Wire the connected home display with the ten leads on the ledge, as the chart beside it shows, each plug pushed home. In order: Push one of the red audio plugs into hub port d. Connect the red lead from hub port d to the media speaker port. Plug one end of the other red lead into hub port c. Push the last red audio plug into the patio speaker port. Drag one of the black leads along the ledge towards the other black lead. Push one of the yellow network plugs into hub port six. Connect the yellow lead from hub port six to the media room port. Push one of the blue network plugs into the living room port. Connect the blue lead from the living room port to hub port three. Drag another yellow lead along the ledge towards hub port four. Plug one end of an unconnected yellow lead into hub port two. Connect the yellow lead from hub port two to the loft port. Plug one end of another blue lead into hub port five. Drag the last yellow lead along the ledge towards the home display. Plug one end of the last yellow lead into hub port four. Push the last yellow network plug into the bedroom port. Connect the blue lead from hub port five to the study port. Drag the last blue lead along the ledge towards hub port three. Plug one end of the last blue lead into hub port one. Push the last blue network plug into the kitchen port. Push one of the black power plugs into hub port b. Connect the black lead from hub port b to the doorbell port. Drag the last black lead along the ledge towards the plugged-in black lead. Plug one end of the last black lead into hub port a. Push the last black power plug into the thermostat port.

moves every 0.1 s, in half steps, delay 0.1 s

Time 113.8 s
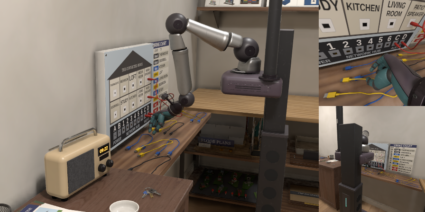C514 R491636678456584468440500580010t515528624i516563625m506543573r490540565l478539559e519508673

R481502482483464517500i499505501e488532540
R480506480484468515500
R479516479487472512500
R477522477490478509500
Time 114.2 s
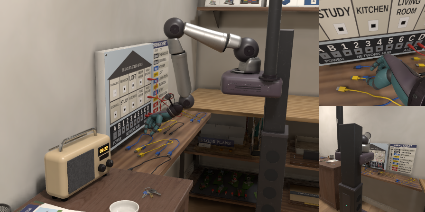C514 R488637674457576452426500567014t515527624i515568626m506543574r490540566l478539560e517514679

R481526479493484507500
R486524481
R492516488
hold
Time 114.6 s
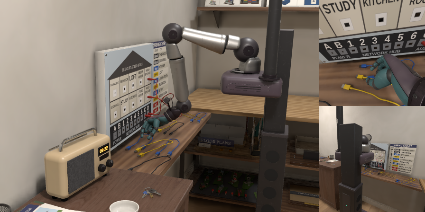C514 R485641670458573446422500562014t515527624i515568626m506543574r490540566l478539560e516519680

R500500500
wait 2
R495500494504498499500
R488502484509498495500
R476510470513496491500
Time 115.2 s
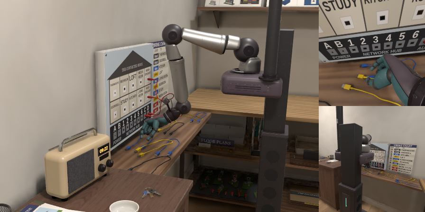C514 R484641670458574447421500562014t515527624i515568626m506543574r490540566l478539560e516519679

R471518461515494490500
R471530461515494490500
R476538467513494491500
R486538478
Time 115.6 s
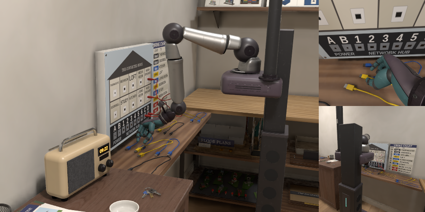C514 R479645664465580452419500559014t515527624i515568626m506543574r490540566l478539560e516519671

R492534488
R499524496
R500518500
R501510501
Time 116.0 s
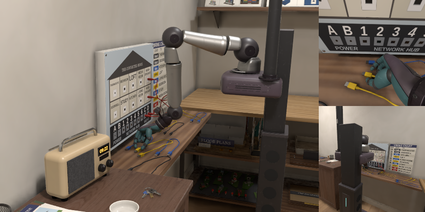C514 R477651662467582454419500558014t515527624i515568626m506543574r490540566l478539560e516524669

R501508501
Re500504492
R501500501
hold
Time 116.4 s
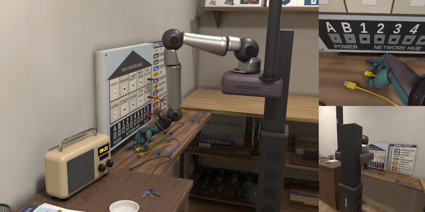C514 R477653662467582454419500558014t516526624i515568626m506543574r490540566l478539560e516525669

Rt499506500i500494500
hold
Rt499506500i500494500
Rt499505500i501493500
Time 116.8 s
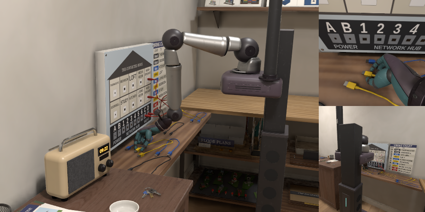C514 R477652662467582454419500558008t516531625i515563626m506543574r490540566l478539560e516525669

Rt499505500i501494500
Rt499506500i501493500
Rt500505498i501495498
Rt500510496i501491496m500500498r500500498l501500498
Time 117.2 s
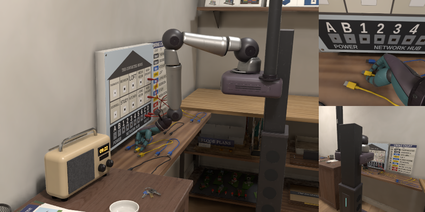C514 R477652662467582454419500558004t516532626i516559627m506543574r490540566l478539560e516524669

Rt500515494i502487494m500500497r500500497
Rm500500497l501500497
Rt500510497i502491497m500500497r500500497
Rt500506499i501494499m500500497r500500497l501500497
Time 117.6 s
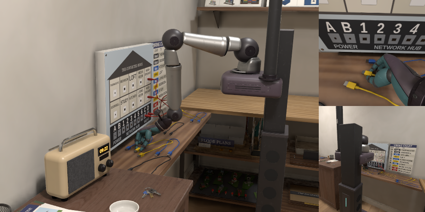C514 R477653662467582454419500558002t516533624i516558625m506543571r490540564l479539557e516525668

Ri501494498m500500497r500500497
Rm500500497r500500497l500500498
Rr500501498l500501498
hold
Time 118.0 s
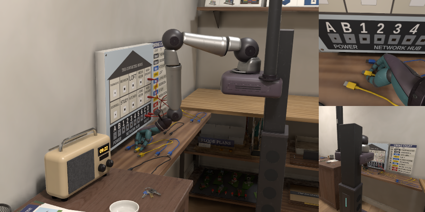C514 R477653662467582454419500558003t516533625i516559626m507544567r490540560l479540554e516525669

hold
hold
R503492500t500510497i502489497m500501499r499501499
R504484502500502500500t500514495i502485495m500501498l500501499
R505470506499506501500m500501498r500501498
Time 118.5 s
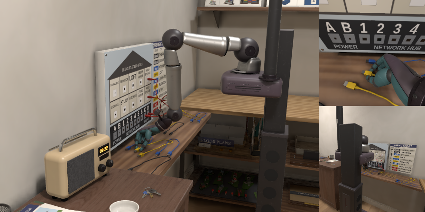C514 R477652662467582454419500558003t516533625i516559626m507544566r490541559l479541553e516524668

R508462512497510503500t501515495i502485494m500501498r500501498l500501498
R513460521494516505500m500500498
R515464529493522507500
R520470538491530508500t502515495m500500499r500501499
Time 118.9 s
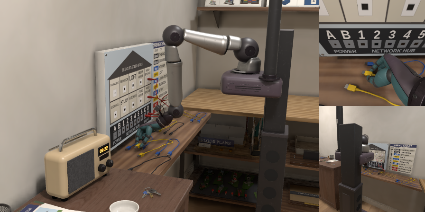C514 R478646664462581455423500564003t515534624i516558625m507545564r490542557l478542551e517519670

R524474545490536509500
R528478553491540511500
R531478558491544511500
R533478561492548509500
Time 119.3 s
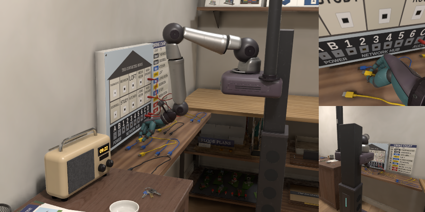C514 R482641673447576461440500580003t516534624i516558625m507545563r490543556l478542551e516518673

R533478561495548507500
R530476561497550505500t502516494i503484494e502490509
R530476561498550504500t502519493i503481493
R529476563500550503500t502516495i503484494
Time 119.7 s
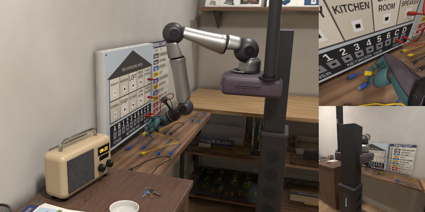C514 R486638683437573474462500592003t516534624i516558625m507545563r490543556l478542551e517517676

R529476563501550501500t502519493i503480492
R529476563501550501500t502522492i504478491
R529476563501550501500t503525490i505475489
R528476561501550501500t503523491i505477490
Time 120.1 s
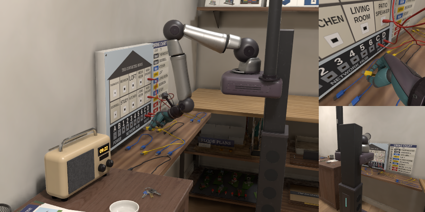C514 R491634694431572493490499599003t516534624i516558626m507545563r490543556l478542551e517513679

R525476561503548500500t502515495i502485494m500500499r500501499
R519480558504546499500t502516495i503484494
R508482554504542499500t502514496i503485495
R493486549504534499500t502516495i503484494
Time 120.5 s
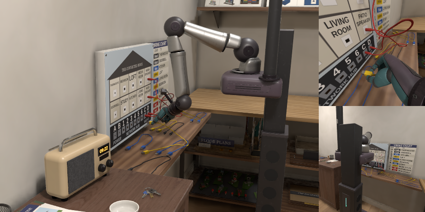C514 R495630706432572516520497598003t516534624i516558626m507545562r490543556l478542551e518510683

R479488546501526499500t502515495i502485494
R470490535501516499500
R469494525500510500500i502485495
R479496513
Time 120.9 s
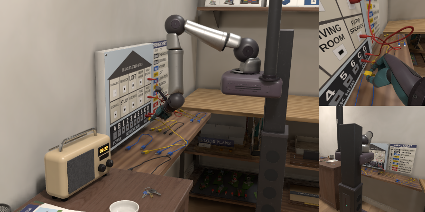C514 R491629712435572524532496595003t516534624i516558625m507545562r490543556l478542551e519509686

hold
hold
hold
R493498504504500496500t501514496i502486495m500500501
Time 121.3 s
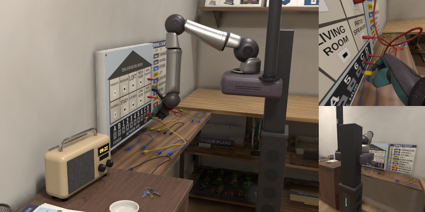C514 R489629713436572525533496594003t516534624i516558626m507545562r490543556l478542551e519508686

R486498505506502492500t501512496i502487495
R483498505t501511497i502488496
R487498503i502489496
R491498505t501510497
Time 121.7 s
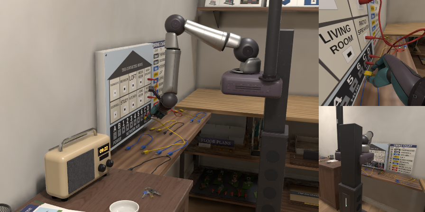C514 R487629714438574528534493594003t516533625i516558626m507545563r490543556l478542551e519509686

R493498507i502490497
R491498505
R493498504500500500500i501490497
R494498502i501489496
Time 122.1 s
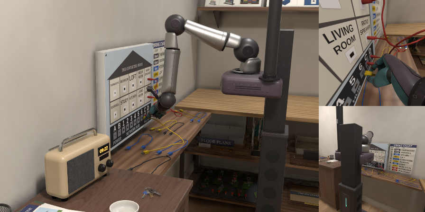C514 R486629714439574528534493594003t516534624i516559626m507545563r490543556l478542551e519509686

Rt502512496i502486495
Rt503513496i503485495
Rt503515495i503483494
Rt503517494i503482493
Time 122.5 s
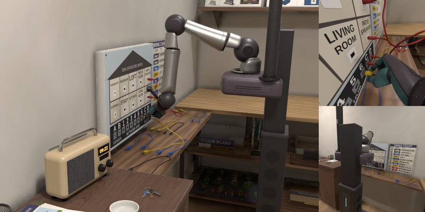C514 R485629714439574528534492594003t516534624i516559626m507545563r490543556l478542551e519509686

Rt503519494i503480492
R494498502
R493498504
R490498504
hold
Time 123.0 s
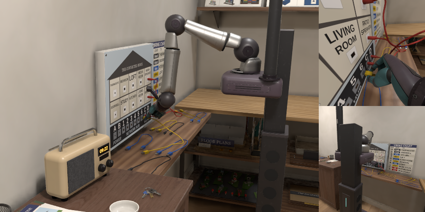C514 R485629714439574528534492594003t515534624i516558626m507545563r490543556l478542551e519509686

hold
hold
R491498502t504522492i504477490r499500500
R487498503t505529487i506470485
R483498505t505530487
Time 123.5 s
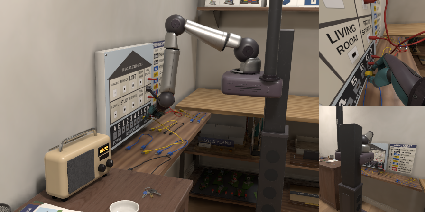C514 R484629715439574528534492594002t516535624i517559626m507545563r490543556l478542551e519509687

R477496504t505529487i505469484
R476496503
R474496504t507529487
Rt505529487
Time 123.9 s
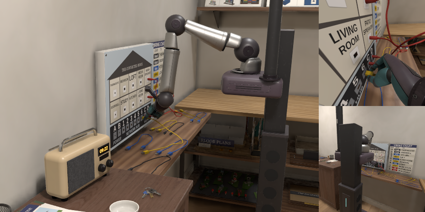C514 R483629715440575528534492594001t514536624i516559626m507545563r489543556l478542551e519509687

hold
hold
R486498502
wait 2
R493498501
R499498499t505522491i505475489
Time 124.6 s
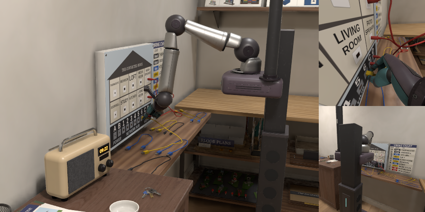C514 R482629715440575528534492594001t513536624i516559626m507545563r489543556l478542551e519509687

R499498499t501508498i501491498
R499498499t500499500i500501500
Rt500497500i500503500
Rt500495500i500504499
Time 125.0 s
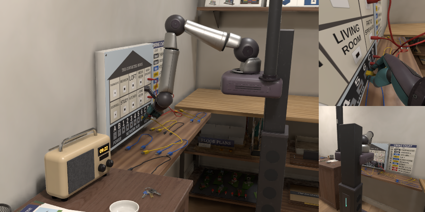C514 R482628715439574528534492594004t513535624i515562627m507545563r489543556l478542551e519509687

Rt501492500i499506499m500498503r500498504l500498504
Rm500499504r500499503l500499503
Rt502497500i500502499m500499507r500498507l501498505
Ri500499500r500499504l501500503
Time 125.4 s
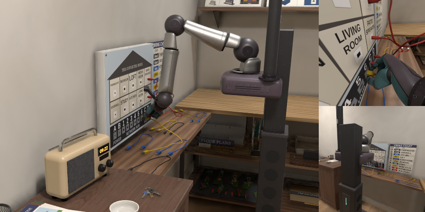C514 R482628715439574528534492594014t514527624i515568625m507544566r490542559l478540554e519509687

Rr500500504l500500503
Rm499500502r500500502l500500502
Ri500499500m499500502r500500502
Rm500500502r500500502l501500501
Rm500500502r500500502l501500501
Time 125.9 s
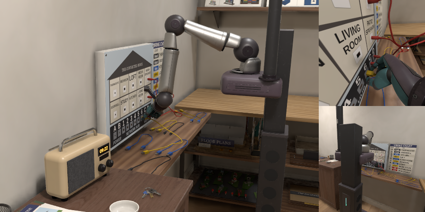C514 R482628715439574528534492594012t515527624i515567626m506543573r490541566l479540559e519509687

Rm500500502
R506494500r500499501
R513486497l500499501
R521478487500496500500m500501501
R528472475500490500500
R526474460499482499500t500499501i500501500
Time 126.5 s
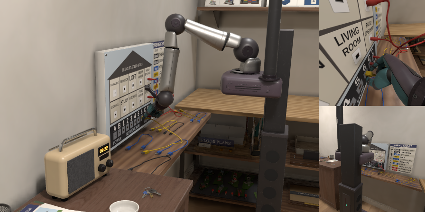C514 R484626713439574527533492594013t515527624i515567626m506543574r490540566l479539560e520506686

R520484447499474499500
R511498437499466499500t500499500
R503510428499460499500
R503516422499456499500
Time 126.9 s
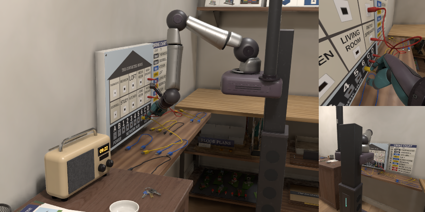C514 R486624702435575515514493599014t515527624i515568626m506544574r490540566l478539560e521504681

R509518420497454500500
R519518422496452501500
R527516428496452501500
R529516434496452501500
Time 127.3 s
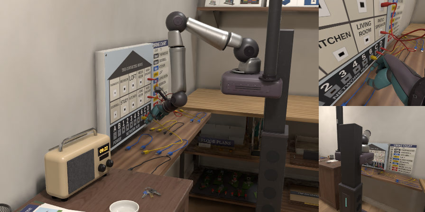C514 R487627690434575498491494599015t515526624i515568626m506544574r490540566l478539560e520507675

R529516442496452501500
R528518451494452502500
R527518458493454501500
R524518460493454501500
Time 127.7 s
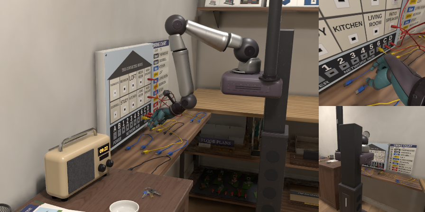C514 R491630679437574479464496593015t515526624i515568626m506544574r490540566l478539560e518511673

R523520463496454501500
R519520464496454501500
R516524467496458501500
R509526468496464501500
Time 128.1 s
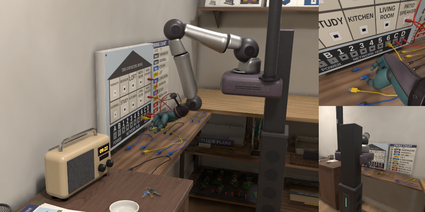C514 R495634672445573461441499580015t515526624i515568626m506544574r490540566l478539560e517516673

R503530468496470501500
R496530469496478501500e495534486
R493530474497486500500e497532487
R493522483e498522489
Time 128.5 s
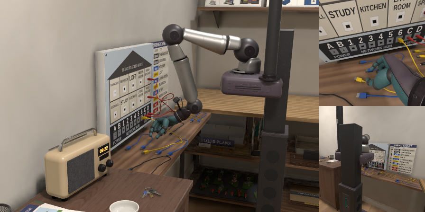C514 R495640665452572450428500569015t515526624i515568626m506544574r490540566l478539560e516521672

hold
hold
hold
hold
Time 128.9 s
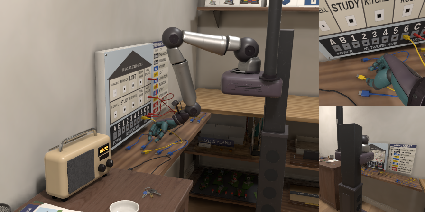C514 R494641664453572449427500568015t515526624i515568626m506544574r490540566l478539560e516523671

R492506488500502500500
R482514473501506501500
R471528461501508501500
R470540460501508501500
R476544470500506500500
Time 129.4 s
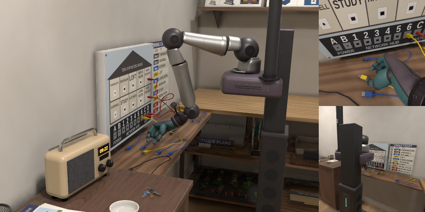C514 R491644660451572451429500570015t515526624i515568626m506544574r490540566l478539560e516526668

R486540481
R494532490
R499524496500502500500
R500516500
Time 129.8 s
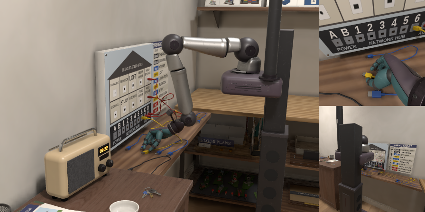C514 R487652656450572452430500572015t515526624i515568626m506544574r490540566l478539560e515532667

R501510501
hold
hold
Rt499504500i500494500
